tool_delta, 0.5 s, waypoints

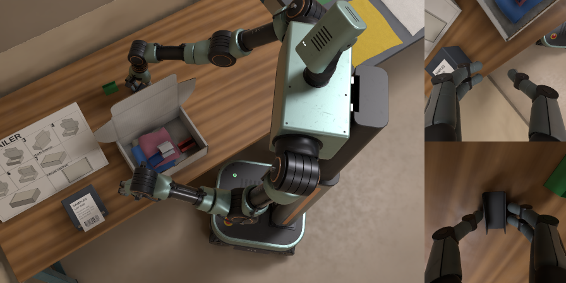R -187 1656 884, -5 99 -9, -86 0 50, 39, tips 0 -29 146, 12 28 147, -12 28 147. L -165 1519 421, -19 97 13, 97 21 -14, 41, tips 0 29 146, 12 -29 147, -12 -29 147. Base. Camera 2476, 6 93 37, 100 -6 0

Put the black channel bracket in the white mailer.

R501500500500500499475t500518496i500484497m500486497 L500500500500500500499t500499500i500501500m500501500 B500500501
